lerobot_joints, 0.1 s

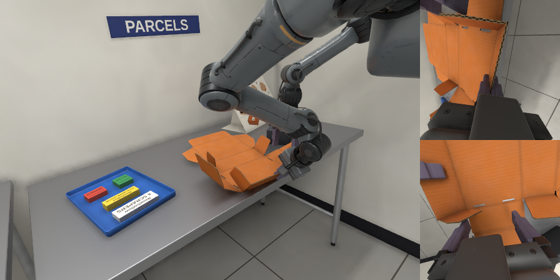R joints 81 25 -116 85 -54 -2 62, 490 -123 77, 1 12 -99, 100 -4 0, 94. L joints 62 9 -120 97 -47 -73 75, 395 2 34, 67 -3 -74, -74 2 -67, 7. Torso joints 526. Base. Camera -153 585 490, 81 -46 -36, -52 -85 -9
{"right_j1.pos": 81.2, "right_j2.pos": 24.6, "right_j3.pos": -115.9, "right_j4.pos": 84.6, "right_j5.pos": -53.8, "right_j6.pos": -2.5, "right_j7.pos": 62.0, "right_grip.pos": 100, "left_j1.pos": 61.9, "left_j2.pos": 8.7, "left_j3.pos": -119.9, "left_j4.pos": 96.9, "left_j5.pos": -46.7, "left_j6.pos": -72.8, "left_j7.pos": 74.9, "left_grip.pos": 7, "t1.pos": 526.2, "forward.pos": 0.0, "left.pos": 0.0, "turn_left.pos": 0.0}

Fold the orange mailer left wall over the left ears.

{"right_j1.pos": 83.0, "right_j2.pos": 27.0, "right_j3.pos": -116.4, "right_j4.pos": 83.7, "right_j5.pos": -55.9, "right_j6.pos": -0.9, "right_j7.pos": 59.3, "right_grip.pos": 100, "left_j1.pos": 61.9, "left_j2.pos": 8.6, "left_j3.pos": -119.8, "left_j4.pos": 96.8, "left_j5.pos": -46.8, "left_j6.pos": -72.8, "left_j7.pos": 74.9, "left_grip.pos": 0, "t1.pos": 526.2, "forward.pos": -0.1, "left.pos": 0.0, "turn_left.pos": 0.0}
